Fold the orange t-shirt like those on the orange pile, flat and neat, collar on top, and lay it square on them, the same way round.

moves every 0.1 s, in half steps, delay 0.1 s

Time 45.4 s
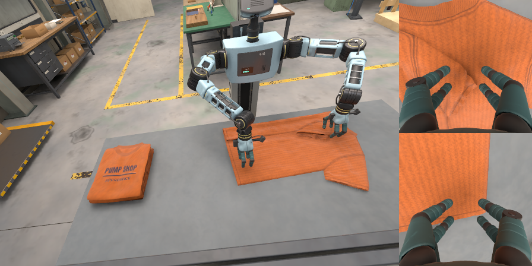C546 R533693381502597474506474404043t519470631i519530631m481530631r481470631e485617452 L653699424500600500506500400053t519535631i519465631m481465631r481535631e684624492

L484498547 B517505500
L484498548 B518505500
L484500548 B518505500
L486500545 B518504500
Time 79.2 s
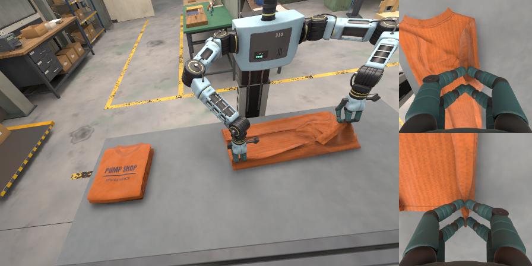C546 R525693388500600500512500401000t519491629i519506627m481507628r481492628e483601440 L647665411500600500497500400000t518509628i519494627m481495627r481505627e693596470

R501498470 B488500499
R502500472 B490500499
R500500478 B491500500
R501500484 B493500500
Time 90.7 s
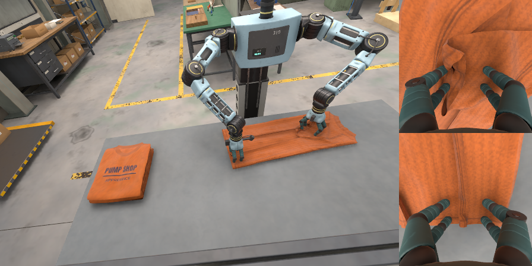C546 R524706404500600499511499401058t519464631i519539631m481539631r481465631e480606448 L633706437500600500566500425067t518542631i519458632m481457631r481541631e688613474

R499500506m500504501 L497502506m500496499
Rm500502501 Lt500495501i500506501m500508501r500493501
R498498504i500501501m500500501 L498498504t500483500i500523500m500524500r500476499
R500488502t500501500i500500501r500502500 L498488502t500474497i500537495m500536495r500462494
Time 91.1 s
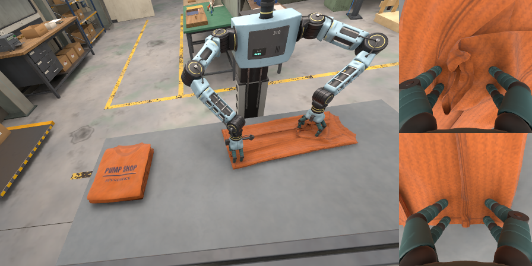C546 R524706404500600499511499401064t519462631i519542631m481542631r481462631e480606448 L632706438500600500566500425075t518545631i519454631m481454631r481546631e688613474

R500474502t500505499i500492500m500493499r500507499 L498474502t500474495i500538491m500537491r500462490e506482499
R500460502t500508499i500486499m500487499r500513499 L498460502t500481496i500525493m500524493r500475493
R500450502t500499500i500497500m500497500r500498500 L498450502t500489499i500510498m500509498r500490498
R500450504i500502500 L500450502t500496502i500498503m500499503r500500503
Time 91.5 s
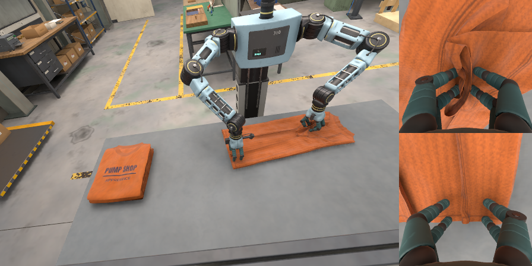C546 R524702404500600500511500401050t519467630i519534631m481535631r481470631e478603449 L632702438500600500566500425009t518516627i519491624m481489625r481510625e690610474

R500454502m500504500 L500454502t500500502i500495504m500497503r500502503
R500470502 L500470502t500501502i500495503
R500482502t500499500 Li500496503m500498502r500502502
Lt500501502i500496502m500497502r500503502
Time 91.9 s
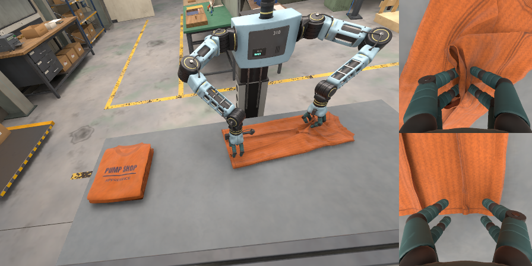C546 R524695405500600499511499401059t519463631i519538631m481538631r481463631e476601450 L632695438500600500566500425012t518515629i519487628m481486629r481512628e691608475

L500498502t500501501
Li500498501
Lt500513500i500486501m500487501r500515501
Lt500525501i500475501m500475501r500527501
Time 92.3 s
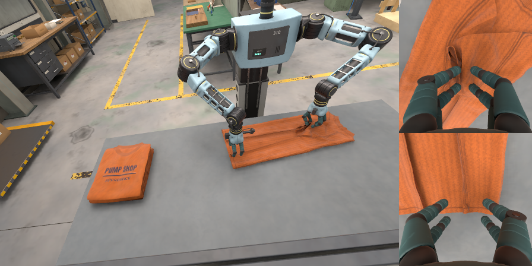C546 R524695405500600500511500401059t519462631i519538631m481538631r481463631e476600450 L632695438500600500566500425017t518517630i519484630m481483630r481515630e691608476

Lt500523501i500476501m500476501r500525501
Lt500514500m500484500r500517500
hold
R500500502
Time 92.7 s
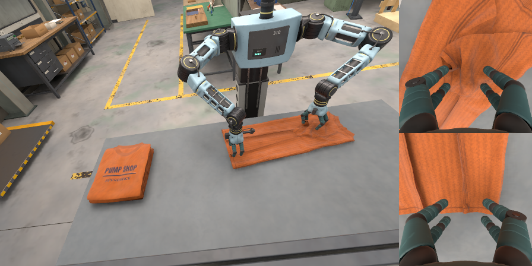C546 R524695405500600500511500401059t519462631i519538631m481538631r481463631e476600450 L632695438500600500566500425063t518540631i519461631m481461632r481539631e691608476

hold
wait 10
L506490503500504500500
L512480505500510500500t500499500i500501500m500501500r500498500
L523468506500514500500r500499500
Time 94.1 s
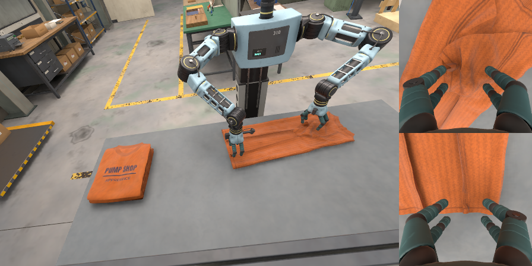C546 R524695405500600500511500401059t519462631i519538631m481538631r481463631e476600450 L633694438500600500565500424067t518542631i519458631m481458631r481542631e692608476

L531464507500518500500
L541460509500520500500
L549460510500522500500m500501500r500499500
L559462511500524500500t500496500i500506500m500506500r500493500
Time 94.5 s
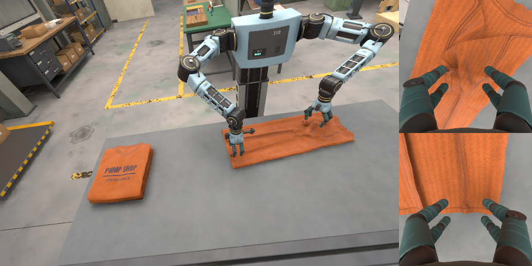C546 R524695405500600500511500401059t519462631i519538631m481538631r481463631e476600450 L637689439500600500558500419066t518541631i519459631m481459631r481541631e694605480

L569464514500526500500t500499500i500500499m500501500r500499500
L580468517500526500500t500496500i500506500m500506500r500494500
L588470519500526500500t501500500i500499500m500499500r500501500
L594476520500526500500t500501500
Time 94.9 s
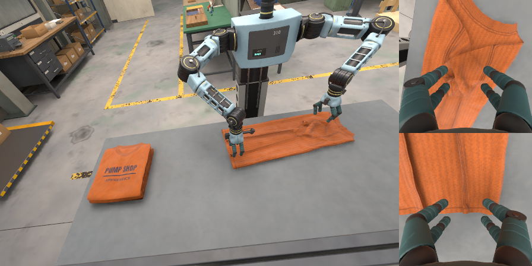C546 R524695405500600500511500401059t519462631i519538631m481538631r481463631e476600450 L649683441500600500545500411059t518538631i519462631m481463631r481537631e700601494

L598480520500524498500t500501500i500499500m500498500
L598486520500522498500
L596490520500520498500t500499500i500502500m500502500r500498500
L588494519500520500500i500501500m500501500r500499500
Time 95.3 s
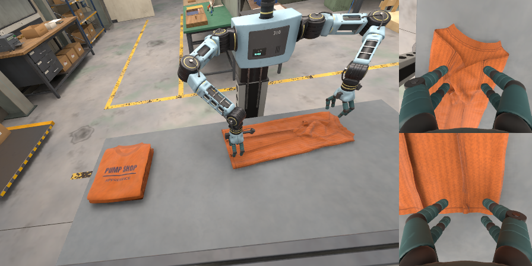C546 R524695405500600500511500401059t519462631i519538631m481538631r481463631e476600450 L665680444500600500532500405061t519539631i519462631m481462631r481538631e703599507

L578496517500516500500r500500501
L553498512r500501500
L529498508500506498500
hold
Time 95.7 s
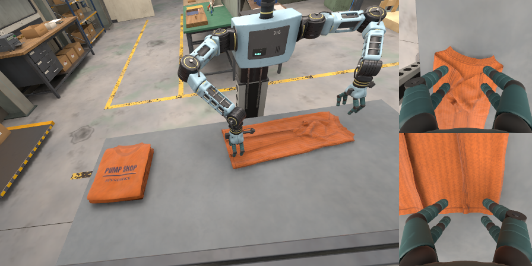C546 R524695405500600500511500401059t519462631i519538631m481538631r481463631e476601450 L677679446499600500524500403060t519538631i519462631m481462631r481538631e703598514

hold
hold
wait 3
L496498502
hold
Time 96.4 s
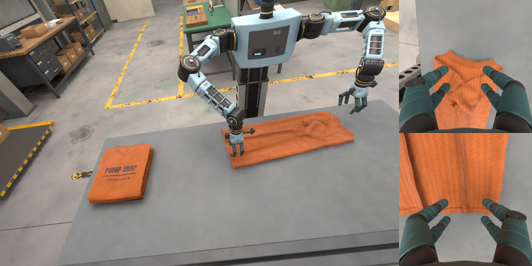C546 R524695405500600500511500401059t519462631i519538631m481538631r481463631e476600450 L678679446500600500523500403060t519538631i519462631m481462631r481538631e703598514

hold
hold
hold
L478500502500506500500t500497500i500504500m500504500r500496500
L456502502500512500500t500494499i500510499m500510499r500490499
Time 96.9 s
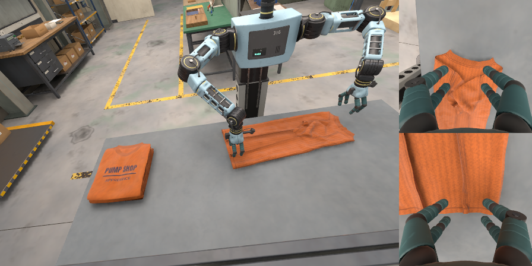C546 R524695405500600500511500401059t519462631i519538631m481538631r481463631e476600450 L677679446500600500523500403059t519538631i519462631m481462631r481538631e703598514

L434502504500518500500t500497500i500504500m500504500r500495500
L422502505500522500500t500494499i500509499m500509499r500491499
L414504505500526500500t500501500i500497500m500497500r500503500
L410506506500528500500t500501500i500497500m500497500r500502500
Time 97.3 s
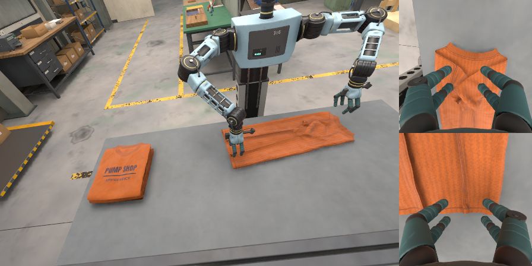C546 R524695405500600500511500401059t519462631i519538631m481538631r481463631e476600450 L667680446500600500513500401046t519532631i519470631m481470631r481530631e703599508

L408508506500530500500
L408510506500532500500t500499500i500499500m500499500e490508433
L410512506500534502500
L412514506500536502500t500500501
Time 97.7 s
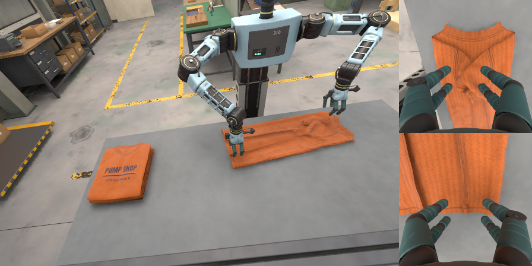C546 R524695405500600500511500401059t519462631i519538631m481538631r481463631e476600450 L653681447501600500496500400050t519533631i519467631m481467631r481533631e701600498

L418516505500536502500t500496500i500507500m500507500r500494500
L424518506500536500500t500497500i500503500m500503500r500497500
L432520506500536500500t500494499i500509499m500509499r500491499
L438522507500534500500t500500501i500501500m500501500r500500501
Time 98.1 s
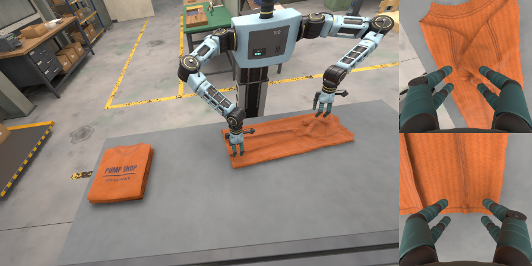C546 R524695405500600500511500401059t519462631i519538631m481538631r481463631e476600450 L640684448500600500476500403044t519530631i519470631m481470631r481530631e698603487

L446522507500534500500t500500501e475512448
L454522506500532502500t500499500i500500501m500500501r500499500e476508454
L462522505498530502500t500498500i500499501m500499501r500499500
L468522505500526502500i500501500m500501500
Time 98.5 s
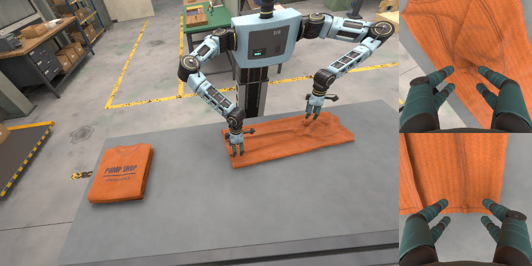C546 R524695405500600500511500401059t519462631i519538631m481538631r481463631e476600450 L632687448501600500460500408041t519529631i519472631m481472631r481529631e695605481

L474520506500524500500t500499500
L480516506500520500500
L488510503
hold
